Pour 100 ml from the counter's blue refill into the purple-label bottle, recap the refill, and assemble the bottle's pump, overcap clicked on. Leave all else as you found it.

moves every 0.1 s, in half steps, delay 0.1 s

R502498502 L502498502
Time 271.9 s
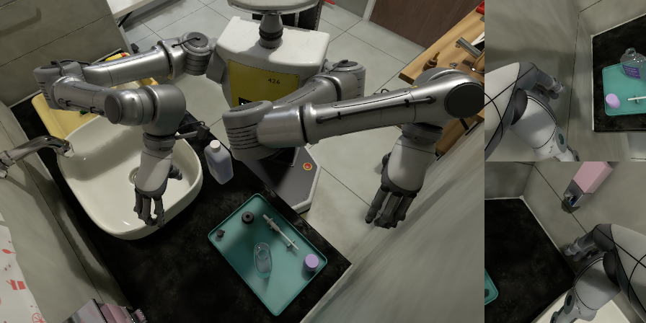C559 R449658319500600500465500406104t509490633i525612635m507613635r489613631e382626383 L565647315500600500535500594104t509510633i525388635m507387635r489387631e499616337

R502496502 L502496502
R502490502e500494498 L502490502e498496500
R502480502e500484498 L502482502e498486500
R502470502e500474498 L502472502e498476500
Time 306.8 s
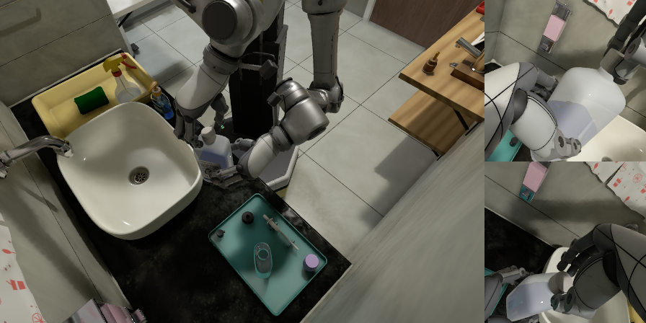C559 R474624340500600500417500444035t514525634i526576635m507577635r489543571e429534392 L477651339415546524527500596051t513483634i525417636m507416635r490415632e558679418

R500498502500580500500 Lt501460488
R500500502502600500500 Lt501460488
R500500502500608500500 Lt501460488
R498500504500608500500 Lt501460488
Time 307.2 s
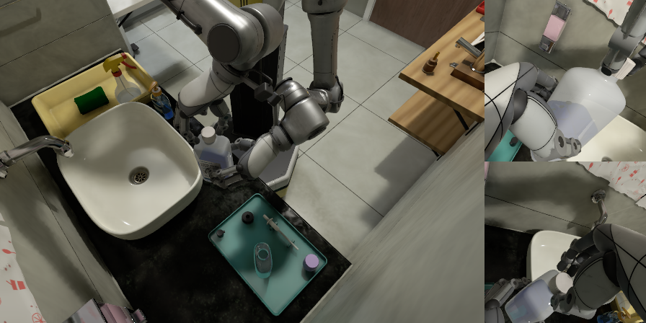C559 R475624340500600500400500500035t514525634i526576635m506577635r489543571e438543387 L477651339415546524527500596051t513483634i525417636m507416635r490415632e558679418

R496500506500608500500 Lt502460488r500506499
R498500506500608500500 Lt502460488
R498500504500608500500 Lt502460489
R498500502500608500500e485560483 Lt502460489
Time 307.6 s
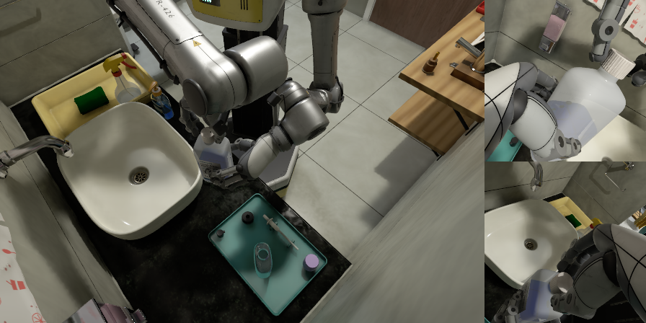C559 R475624340500600500429500571035t514525634i526576635m506576635r489543571e439557383 L477651339415546524527500596051t513483634i525417636m507416635r490416632e558679418

R498500504500608498500 Lt502460489
R496500504500608498500 Lt502461489i498522495
R496498504500608498500 Lt502460488
R496498504500608498500 Lt502460488
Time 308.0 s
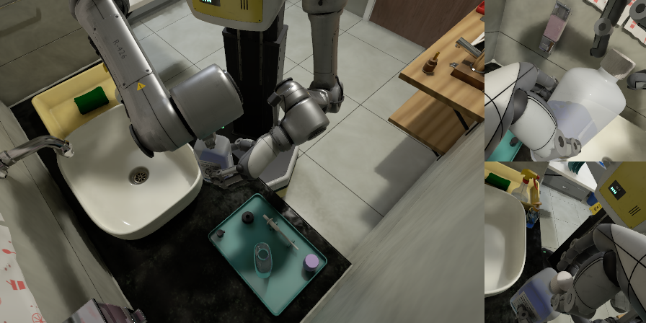C559 R475624340499600500500500600035t514525634i526576635m506576635r489543571e428563381 L477651339415546524527500596051t513484634i525417635m507416635r490416632e558679418

R496498506500608498500e393496510 Lt502460488
R498498506500610496500 Lt502459488i498523495
R498496504500610496500 Lt502459488
R498496504498608496500e392470538 Lt502459488
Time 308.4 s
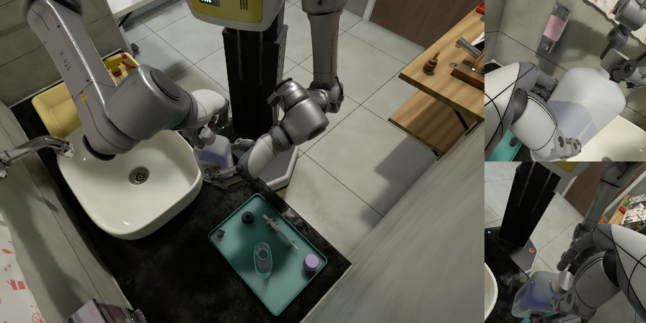C559 R475624340498600500563501578035t514525634i526576635m506576635r489543571e411561384 L477651339415546524527500596051t513484634i525417635m507416635r490416632e558679418

R498496504498608496500 Lt502459488
R498496506498610496500 Lt502459488
R498496504498610496500 Lt502460488
R498496504498586496500 Lt502460488
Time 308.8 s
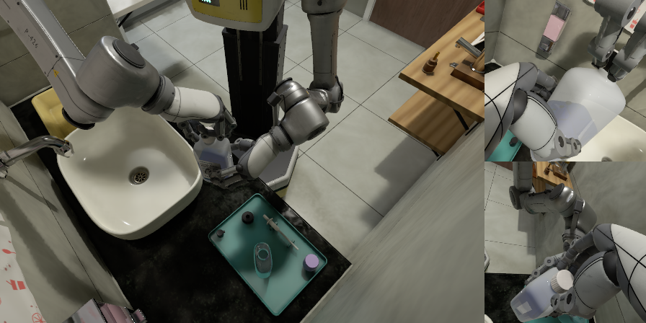C559 R474624340499600501600501500035t514525634i526576635m506576635r489543571e390548395 L477651339415546524527500596051t513484634i525417636m507416635r489416632e558679418

R500496504498542498500 Lt502459488
R500498504 Lt502459488
R498500502498502498500 Lt502459488
R498498504498500498500 Lt502459488
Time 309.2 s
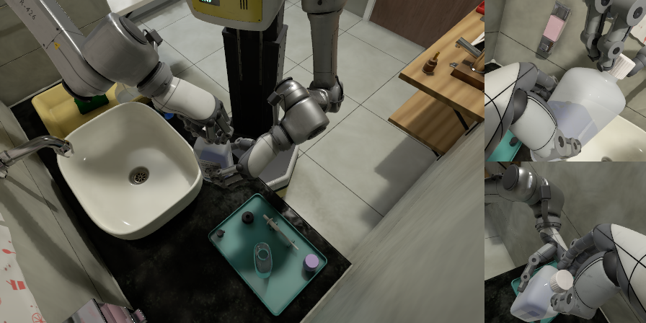C559 R475624340500600501596500472035t514525634i526576635m506576635r489543571e389543397 L477651339415546524527500596051t513484634i525417636m507416635r489416632e558679418

Lt502459488
Rt501503500i499498500m500497500 Lt502460488
Rt501507500i499494500m500494500 Lt502460488
Rt502510500i500491500m500491500 Lt502459488
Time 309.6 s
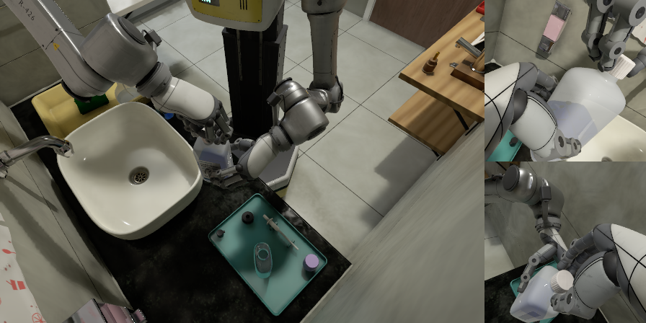C559 R474624340501600500596500472034t514525634i526575635m506576635r489543571e389543397 L476651339415546524527500596051t513484634i525417636m507416635r489416632e558679418

Rt500501500i500499500m500499500 Lt502459488
R500500504t501512497i499496499m500495498r500500499 Lt502459488
Rt503529489i498488496m500488494r500500497 Lt502459488
R500498504t505542479i497479492m499480490 Lt502459488
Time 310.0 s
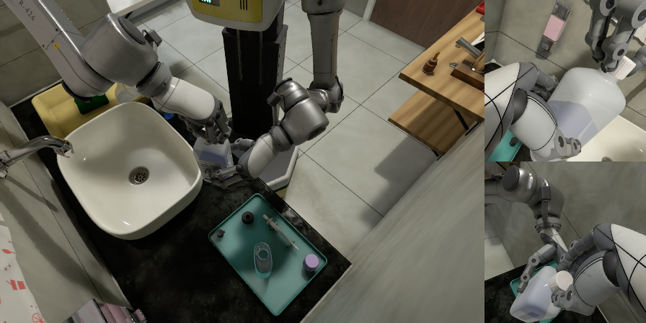C559 R475624340501600500596500472023t515532634i525571635m507571635r489543571e389543397 L477651339415546524527500596051t513484634i525417636m507416635r489416631e558679418

Rt505540480i497479492r500500497 Lt502459488
Rt505540480i497477491m499478490r500500497 Lt502459488
R500498504t504539481r500500497 Lt502460488
R500498504500492500500t504539481r500500497 Lt502460488
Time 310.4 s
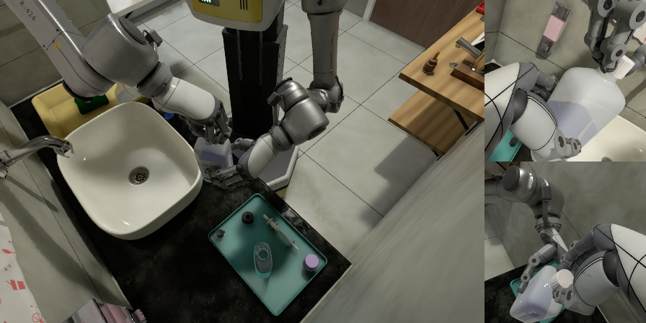C559 R475624340501600500596499472020t516534633i526571635m506570634r489543567e389543397 L477651339415546524527500596051t513484634i525417635m507416635r489416632e558679418

R500498504500478500500t504539481r500501497 Lt502459488r499505499
R500498504500450502500t504539481i496478492r500501497 Lt502459488
R500498502500416502500t504539481r500501497 Lt502459488
R500498502500394500500t504539481 Lt502460488m500511498
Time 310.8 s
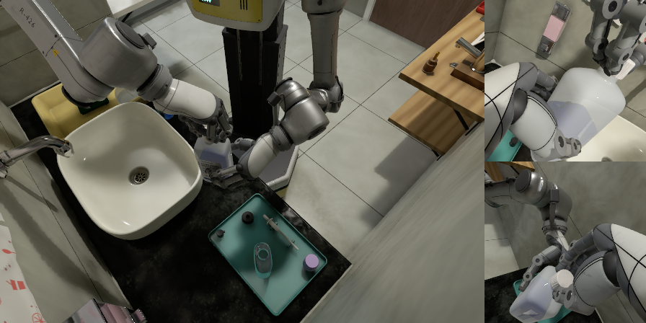C559 R475624340500600500600500498020t516534633i527570635m506570634r489544563e391552393 L477651339415546524527500596051t513484634i525417635m507416635r489416631e558679418

R500498502500386500500t504539481m500479491r500501498 Lt502460488i498522495
R502498504502384500500t504539481e608542456 Lt502460488
R502496506502386502500t504539481m500480491r500502499 Lt502460488
R502496506500386502500t504538482i496479492 Lt502460488
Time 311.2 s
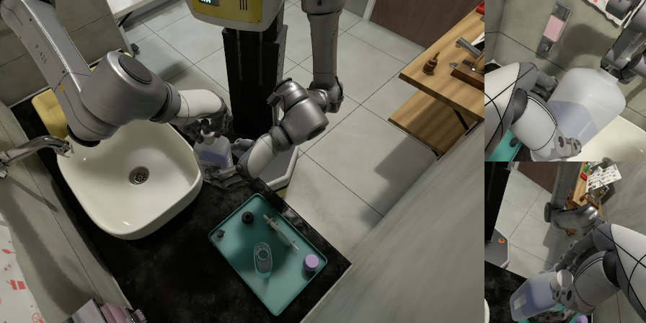C559 R474624340501600500570499571020t516534633i526570635m506570635r489545561e409561384 L476651339415546524527501596051t513484634i525417635m507416636r489416631e558679418

R502498506500384504500t504538482 Lt502460488
R500498506500386504500t503537482m499481491 Lt502460488
R500496506500386504500t503537482 Lt502460488
R500496506500386504500t503537483i497479492 Lt502460488
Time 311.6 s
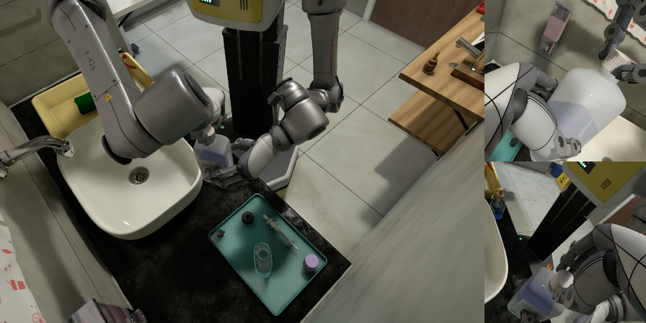C559 R475624340502600500506500600020t516534633i525570635m506570635r489547560e427563381 L477651339415546524527501596051t513484634i525417635m507416636r489416631e558679418

R500496506498386504500t503537482 Lt502460488
R500496506498384504500t503537482 Lt502460488
R498496506498384504500t503537482e527434519 Lt502460488
R498496506500384504500t503537482m501481491 Lt502460488r501505500
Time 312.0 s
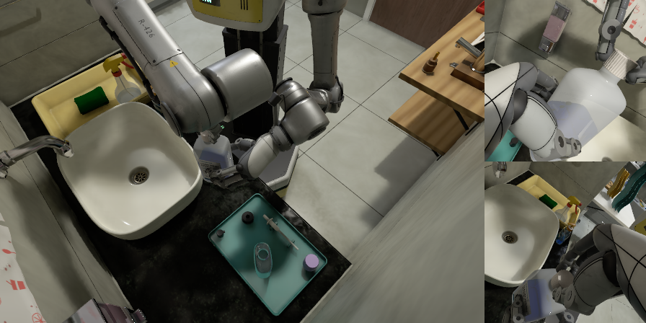C559 R475624340501600500430501572020t516534633i526570635m505570635r489547560e439556383 L477651339415546524527501596051t513484634i525417635m507416636r489416631e558679418

R498496504500386502500t503537482 Lt502460488
R498496504498386502500t503538482 Lt502460488
R496496504498384500500t503538482 Lt502460488
R498496504498384500500t503538482 Lt502460488
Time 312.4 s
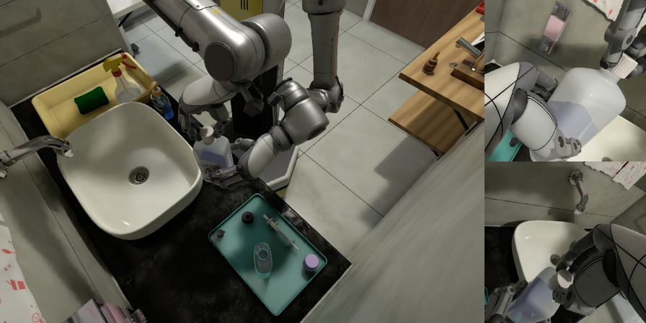C559 R475624340500600500400500497020t516534633i526570635m507570635r489547560e437541388 L477651339415546524527500596051t513484634i524417635m507416636r489416632e558679418

R498496504498386500500t503538482e435454525 Lt502460488
R498496504498386500500t503537483 Lt502460488
R498496504498384500500t503537483 Lt502460488r500506499
R498496504500384500500t503537483 Lt502460488
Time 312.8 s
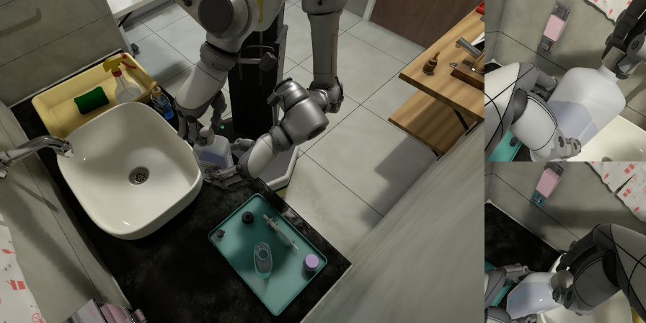C559 R475623340500600500443500418020t516534633i526570635m507570635r489547560e417531394 L477651339415546524527500596051t513483634i524417635m507416636r489416632e558679418

R498496504500386498500t503537483 Lt502460488
R498494504498410498500t503537483e405522515 Lt502460488
R498492504498454498500t503537483 Lt502460488
R500490504500486498500t503537483 Lt502460488
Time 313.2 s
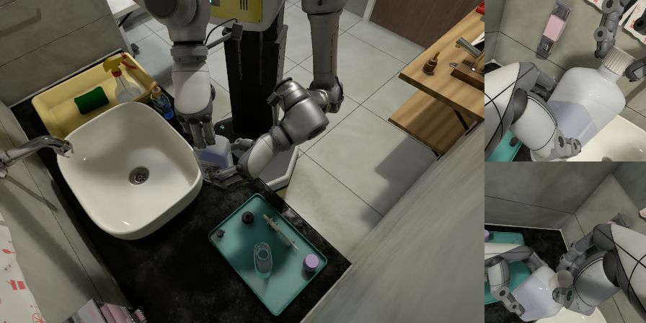C559 R474623340499600500510500400020t516534633i526570635m507570635r489547560e400534397 L476651339415546524527500596051t513484634i524417635m507416636r489416632e558679418

R502490504t503537483 Lt502460488
R502490504t503537483 Lt502460488
Rt503537483 Lt502460488
Rt503537483 Lt502460488
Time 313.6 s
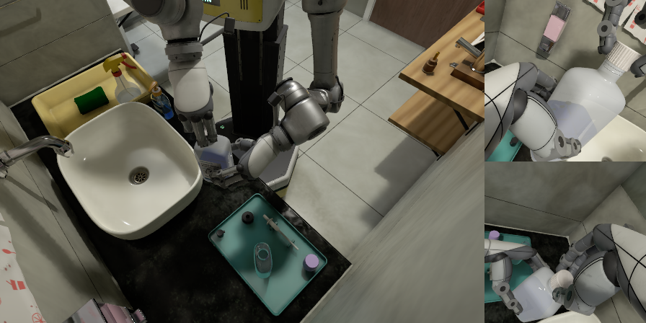C559 R475621340499600500512500401020t516534633i526570635m507570635r489547560e399533398 L477651339415546524527500596051t513484634i524417635m507416636r489416632e558679418

Rt503537483 Lt502460488
Rt503537483 Lt502460488i499522495
Rt503537483 Lt502460488
Rt503537483 Lt502460488
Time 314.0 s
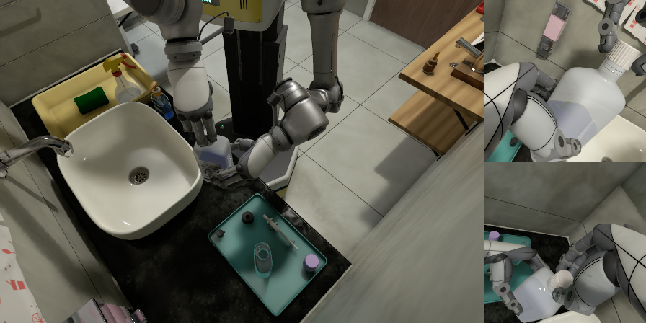C559 R475621340500600500512500401020t516534633i526570635m507570635r489547560e399533398 L477651339415546524527500596051t513484634i525417635m507416636r489416632e558679418

R500498504t503537483 Lt502460488
Rt503537483 Lt502461488
Rt503537483 Lt502461488
R500498502t503537483 Lt502461488
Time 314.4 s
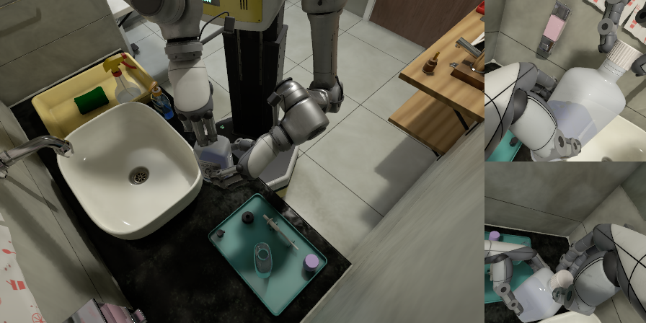C559 R475621340500600500512500401020t516534633i526570635m507570635r489547560e400533398 L477651339415546524527500596051t513484634i525417635m507416636r489416632e558679418

Rt503537483 Lt502460488
R500496504t503537483 Lt502460488
R500482504t503537483 Lt502460488
R498464504t503537483 Lt502461489
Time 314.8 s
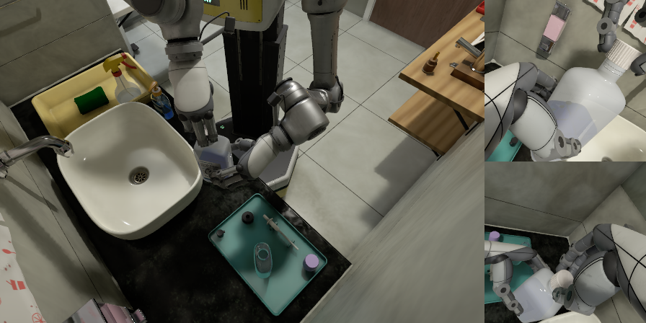C559 R475621340500600500512500401020t516534633i526570635m507570635r489547560e400533398 L477651339415546524527500596051t513484634i525417635m507416636r489416632e558679418

R498458504t503537483 L502496500500500498500t502461489
R498464504t503537483 L508498496498500494500t502461489
R498480504t503537483 L521500481495498486500t502461488
R500494502t503537483 L536504466493498476500t502460488
